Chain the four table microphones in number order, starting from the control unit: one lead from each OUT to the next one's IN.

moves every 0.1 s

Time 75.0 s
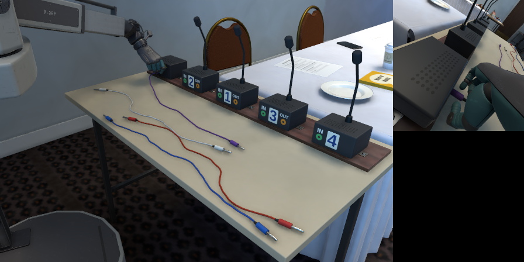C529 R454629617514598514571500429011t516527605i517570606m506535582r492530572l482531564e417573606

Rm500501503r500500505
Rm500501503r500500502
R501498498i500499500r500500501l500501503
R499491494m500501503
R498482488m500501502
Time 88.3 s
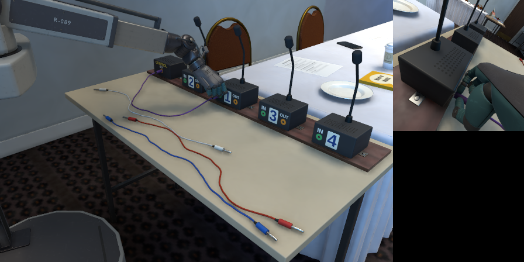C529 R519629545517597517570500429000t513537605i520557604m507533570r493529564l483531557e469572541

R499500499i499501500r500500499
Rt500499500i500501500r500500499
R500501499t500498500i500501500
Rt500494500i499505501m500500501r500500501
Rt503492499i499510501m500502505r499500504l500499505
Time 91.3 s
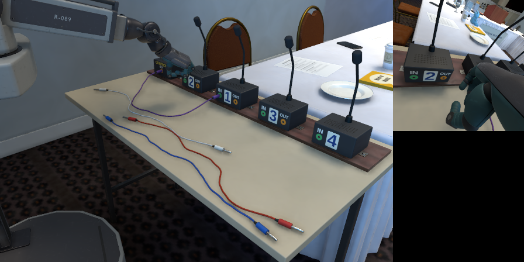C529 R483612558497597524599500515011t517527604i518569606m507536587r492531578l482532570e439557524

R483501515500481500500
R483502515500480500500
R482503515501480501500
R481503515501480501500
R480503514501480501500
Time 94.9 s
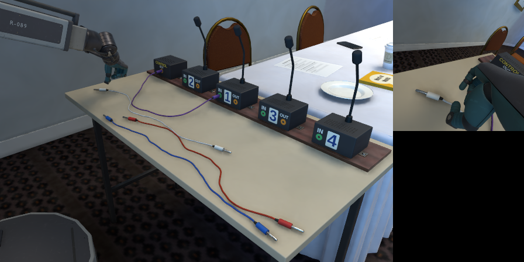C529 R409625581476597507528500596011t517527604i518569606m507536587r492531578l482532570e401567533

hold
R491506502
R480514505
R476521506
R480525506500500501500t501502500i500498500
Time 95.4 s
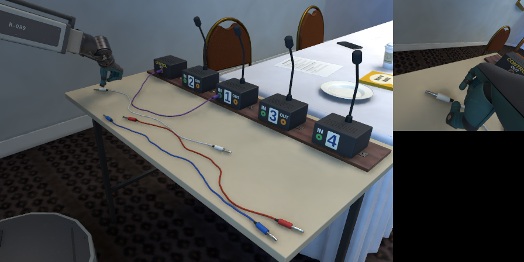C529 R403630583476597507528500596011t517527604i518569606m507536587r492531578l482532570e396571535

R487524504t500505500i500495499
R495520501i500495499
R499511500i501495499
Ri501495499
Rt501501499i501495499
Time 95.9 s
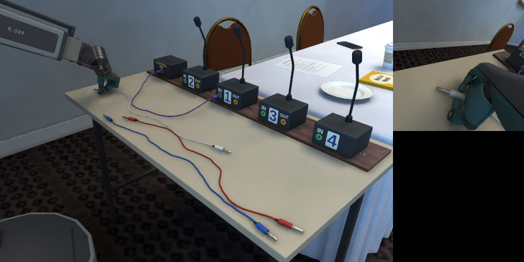C529 R399638584475597507528500596003t517532604i519562605m507536587r492531578l482532570e393578536

R501500499t500502500i500495499
Rt500503500i500495499
Rt500504500i501496499
Rt501503498i501497498m500500499
Rt501510494i502491494m500499496r500499496l500500498
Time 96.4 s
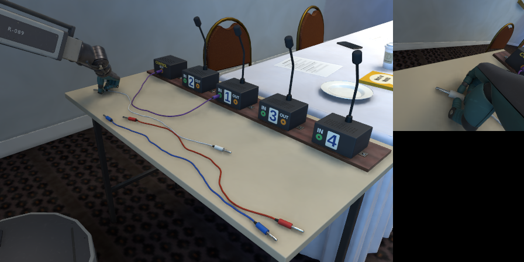C529 R399638584475597507528500596000t517534604i519558604m507536587r492531578l482532570e393578536

R501498500t502516490i503485489m500498496l501499496
R503488500t501517489i503484488m500498496r500499496
R507477500500501500500t502519488i504483489m500498496r500499496l502500496
R514470499500507500500t502520487i503484489m500498496r500499496l502500496
R519469498500513500500m500499496r500499496l501500496
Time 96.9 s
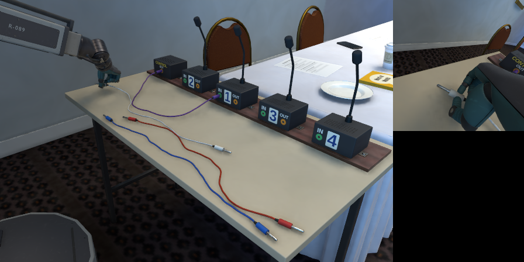C529 R402630584476597508531500595000t518536605i519556603m507534581r492530573l484531564e394572536

R522474498500518500500t502519486m500499496r500499496l501499496
R522481498500519500500m500499496r500499496l500499496
R522486497500520500500m500499496r500499496l500500497
R524489497500520500500m500499496r500499496
R525491497500520499500t502519485m500499496r500500496l500501499
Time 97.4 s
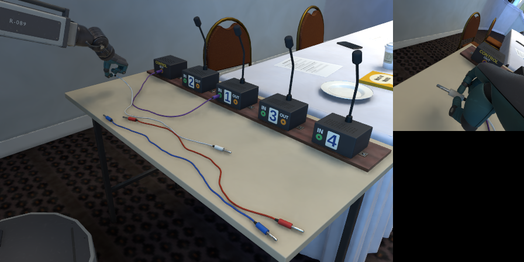C529 R413620583479597516561500579000t518536605i520556603m507532575r492528568l483530558e394563534

R524493496500519499500
R523494494500519499500m500500497r500500497l500500499
R522495493500519500500
R521496491499520500500
R519498490499520499500
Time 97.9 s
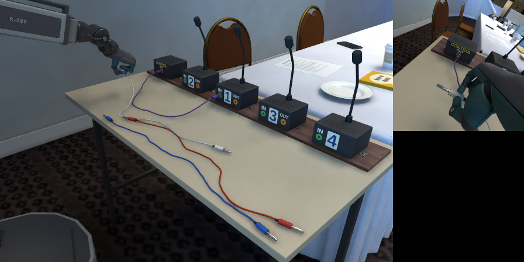C529 R425617580486597522584500554000t518536605i520556603m507532571r492528565l483531556e395561534

R518499489500520499500
R517500488500520500500
R517501487499520500500
R517502487499520500500
R518502488499520499500
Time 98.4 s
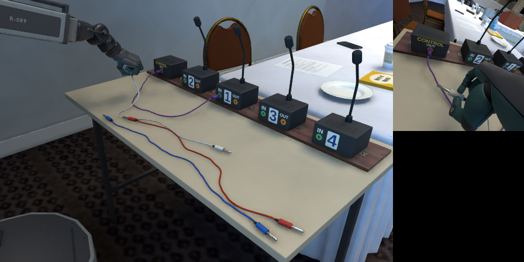C529 R433617575494597525598500521000t518536605i520556603m507532571r492528565l483531556e395561535

R518502489499519499500
R518503491499519500500
R519504492499520500500
R520505493499520500500
R520505495500520500500t502519484i503484489m500501499r500501498
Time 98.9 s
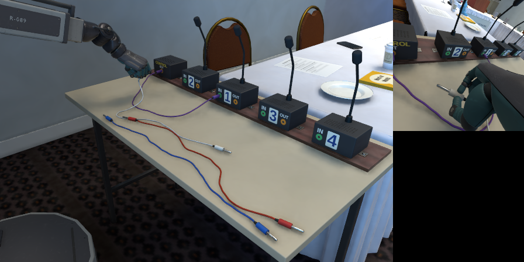C529 R443618570503597524599500486000t518536605i520556603m507532571r492528565l483531556e398562541

R520505496500520500500
R520505497499520500500
R521505499499519500500
R521506500499519500500
R521507501500519500500
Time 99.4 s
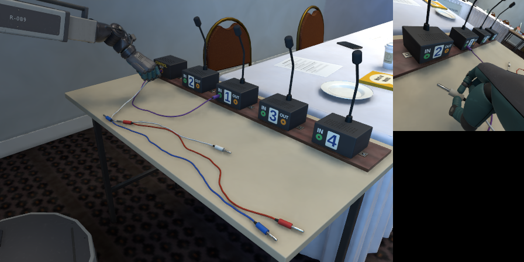C529 R454621569511597521588500452000t519537605i519556603m507533570r492529564l483531556e407565551

R521507502500519500500
R521507504500520500500
R521508506499520500500
R525510508499518500500
R527511511500516500500
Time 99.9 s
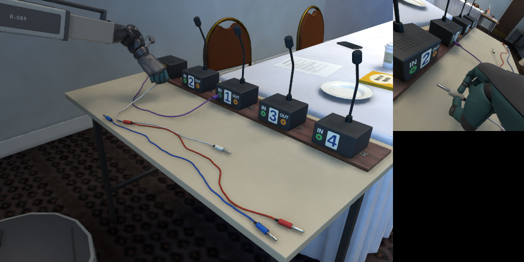C529 R465625572518597516566500425000t519537605i519556603m507533570r492529564l483531556e420570564

R526511513500511500500
R521509513
R513505508
hold
hold
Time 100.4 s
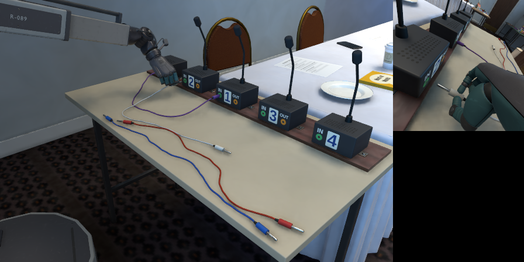C529 R474629576520597514559500419000t519537605i519556603m507533570r492529564l483531556e429573572

R500500499
hold
hold
R501500500500499501500
R503500502499498502500
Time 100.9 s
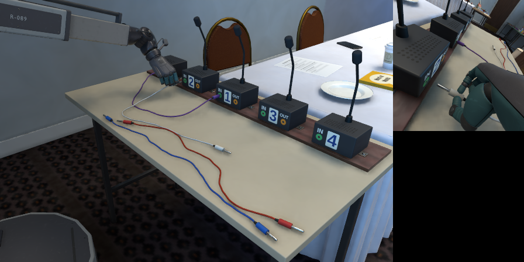C529 R474629577519597514560500420000t519537605i519556603m507533570r492529564l483531556e429573572

R504500504498498503500
R504500504498498502500t501519483i503484490
R505500503498498502500
R505499503
R505499503499499501500
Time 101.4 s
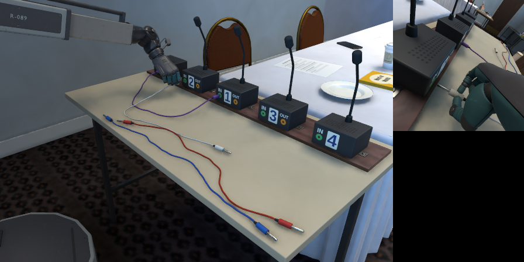C529 R476629579515598511562499421000t518537605i519557604m507533570r492529564l483531556e432573575

R504500503
R504500503
R504500503
R504499502
R503500502
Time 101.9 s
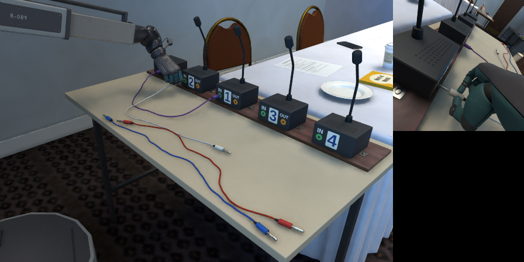C529 R478629580515598511562499422000t518537605i519557604m507533570r492529564l483531556e434573577

R503500502
R504500502
R504500501
R503500501
R502500501
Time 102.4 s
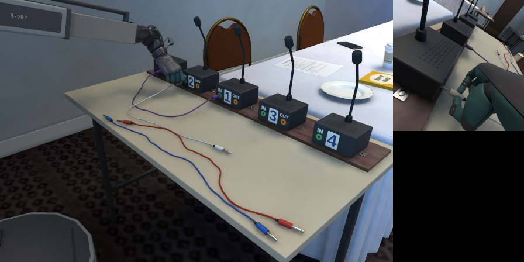C529 R479629581515598511562499422000t518537605i519557604m507533570r492529564l483531556e435573578

hold
hold
R503500501t502519482i504483488
R504500503
R506499504t502520481
R507499505
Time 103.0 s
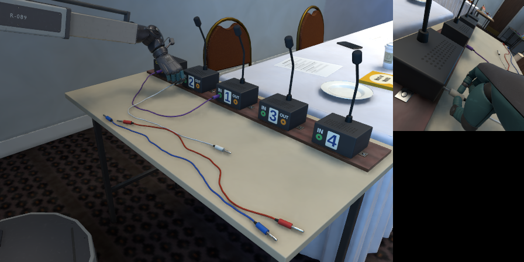C529 R480629582515598511562499422000t518537605i519557604m507533570r492529564l483531556e436573579

R507500505
R507500505
R507500505
R508500506
R509501507t504518485i505480484
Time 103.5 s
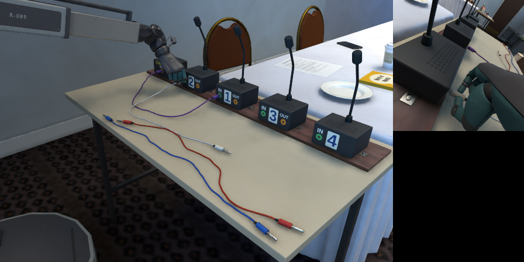C529 R481629584515598511562499422000t515538605i519557604m507533570r492529564l483531556e438573581

R510501509500499501500
R511501509
R510500508
hold
hold
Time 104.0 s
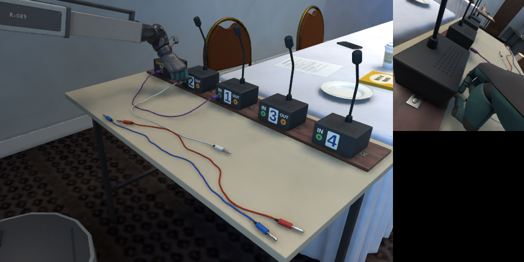C529 R484629585514598511562499422000t514538605i519557604m507533570r492529564l483531556e440573582

R503500503t503510493i502489493
R501500501t501500500i500501500r500500499
R500500500t500499500r500500499
R500501499r499500500
R500501499t500499499i499500500r499500500
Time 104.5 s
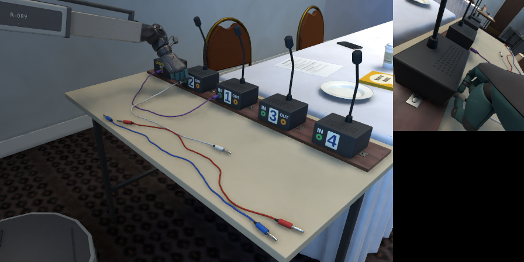C529 R483629585514598511563499422000t515536605i519559604m507533570r492529564l483531556e440573582

Ri500501500r500500499
R500500499t500495500i499505501m500500501r500500501l500500501
Rt501492499i498509501m500502505r500500505l500501505
Rt502492499i498511501m500501511r499501510l500499507
Ri499506500m500501507l500501507
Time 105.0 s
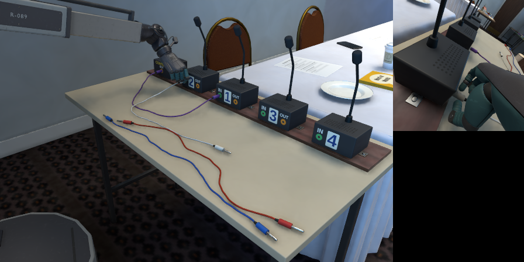C529 R483629585514598511563500422007t516529604i517568605m507534575r492529569l483531560e440573582

Ri500501500m499502510r500502506l500500507
R498493496m499502507r500502505l500502507
R496484491m500502507r500501503l500501506
R495475480500502500500m500501503r500501502l500501502
R496469468501505499500m500501502l500501502
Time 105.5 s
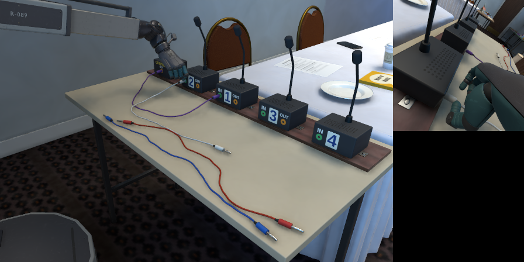C529 R481623581514598510562499421010t517527604i517569605m506536586r492531578l482532569e438568578

R499471457501510499500
R503476450500515499500
R507482447500518500500
R509487445500519499500
R510491444500518499500
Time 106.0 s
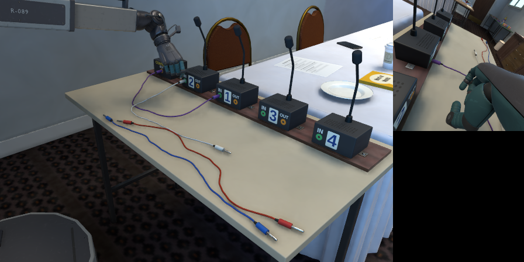C529 R483612556518598508540500408011t517527604i518569605m506536587r492532578l482532570e441558560

R512494444500518499500
R513496444500519499500
R514499444500519499500
R514501444500519499500
R515502444499518499500
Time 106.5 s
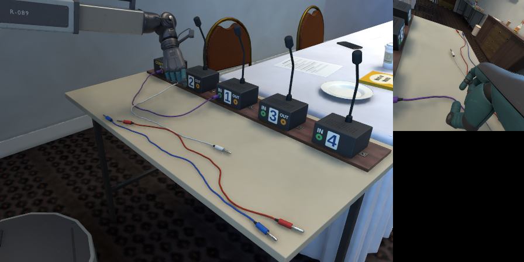C529 R489610527522598502508501400011t517527604i518569605m506536587r492532578l482532570e452556540

R515503445499518499500
R516505446499518498500
R516507446499518498500
R517508446499518499500
R517510447499519499500
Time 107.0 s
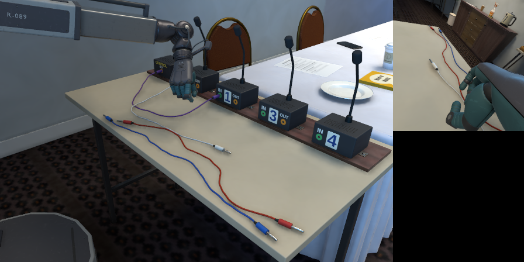C529 R497613498524597494475500403011t517527604i518569605m506536587r492532578l482532570e466559520

R518513447499519499500
R519515450499516499500
R519517453500512499500
R516519463500507499500
R513518475499503500500
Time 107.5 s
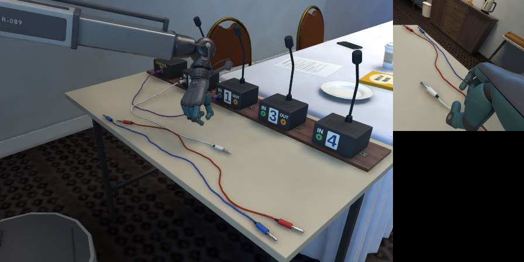C529 R506621473523597488452501412011t517527604i518569605m506536587r492532578l482532570e482566500

R508513487499501500500
hold
hold
hold
R501500500
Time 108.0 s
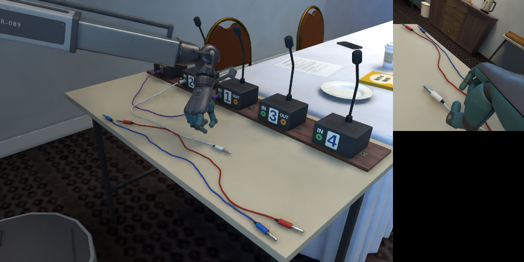C529 R508624470523597487451500413011t517527604i518569605m506536587r492532578l482532570e484570497

hold
R503502498500501500500
R509508493500505500500
R516516489500510500500
R518523488500513500500
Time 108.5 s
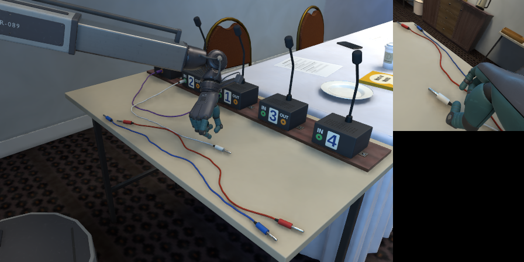C529 R512629467522596485443500418011t517527604i518569605m506536587r492532578l482532570e490573495

R515526489500514500500t500502501i500497500
R510525493500509500500t501505500i501495499
R505519497500504500500i501495499
R501510499i501495499
Ri500495499
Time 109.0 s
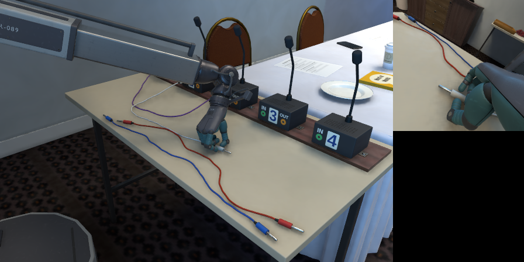C529 R516638464520596483434500425003t518532604i519563604m506536587r492532578l482532570e499582492

Rt500501500i500495499
Rt500502500i501496499
Rt500503500i501496499
Rt500504500i501496499
Rt500501500i500499500
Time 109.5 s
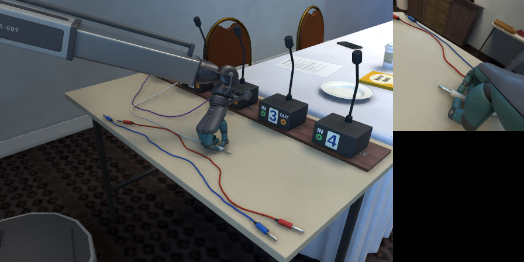C529 R516638464520596483434500425000t518534604i519558604m506536587r492532578l482532570e498582492

Rt501508496i501493496m500499497r500499497l500499499
Rt502515491i503487491m500498496r500499496l501499496
Rt502518489i503484488m500498496r500499496
Rm500498496r500499496l502499496
Rt502520487i504484489m500498496r500499496l501500496
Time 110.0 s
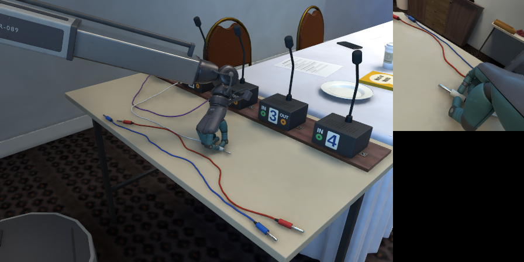C529 R516638464520596483434500425000t518536604i520556602m506534582r492530574l483531565e498582492

Rm500499496r500499496l501500496
R500501500m500499496r500499496l501499496
Rm500499496r500499496l501500496
R500501500t502519486m500499496r500499496
R500493501m500499496r500499496l500500498
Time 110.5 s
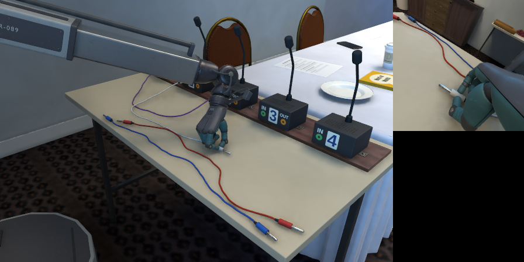C529 R515638464520596483434500425000t518536605i519556603m507532575r492529568l484531559e498582492

R499482502m500499496r500499496l500500498
R498472506500495500500
R497467510500489500500m500500497r500500497
R496470514500484500500
R495477517500482501500
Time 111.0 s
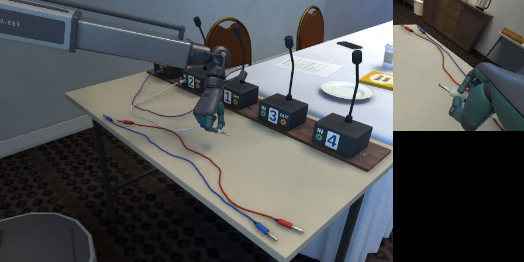C529 R514624469522597486448500415000t518537605i519556603m507532571r492528565l483531557e492570496

R495484518500482501500
R495488520500482500500t502519485m500501499r499501498
R496491522500481500500
R496493524500481500500
R497496525500481500500
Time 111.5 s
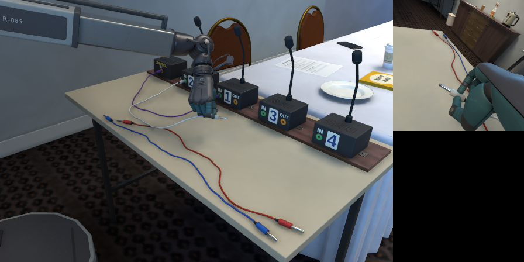C529 R512618481525597494479499402000t518537605i519556603m507533570r492529565l483531557e480565505

R498498524500482500500
R499501525501481500500
R500502525501481500500
R500503524500481500500
R501505524500482500500
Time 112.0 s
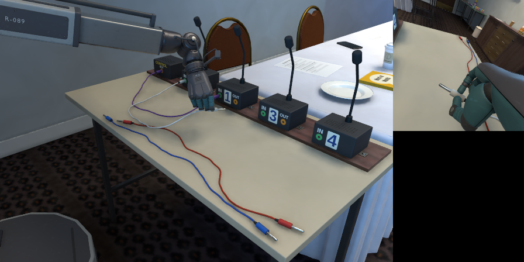C529 R511619494525597503513499401000t518537605i519556603m507533570r492529565l483531557e470565512

R503506524500482501500
R504507524500481501500
R506507523501481500500
R507507522501481500500
R508508522500481500500
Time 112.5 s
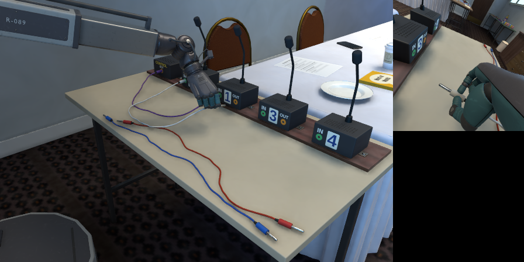C529 R514623507521597511545500411000t518537605i519556603m507533570r492529565l483531557e465567516

R509509522500481500500
R513510522501482500500
R516512523501483500500
R517512522500488500500
R517510518
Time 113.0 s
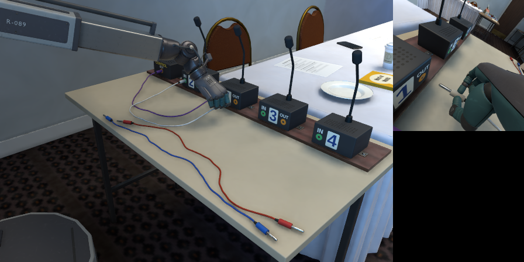C529 R521628519517597515568500426000t518537605i519556603m507533570r492529565l483531557e468572519

R513506511
Rt501519484i503484489r500500498
R501500501
hold
hold
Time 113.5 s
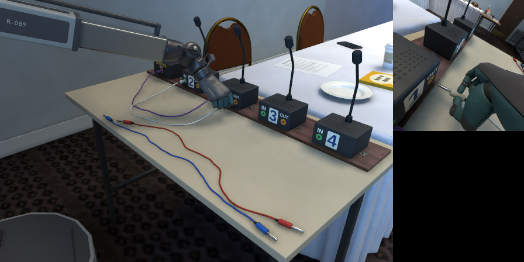C529 R523629521518597516568500426000t518537605i520557604m507533570r492529564l483531556e471574522

R500500499
hold
R501500500
R503500502
R504499503500499500500
R504499503
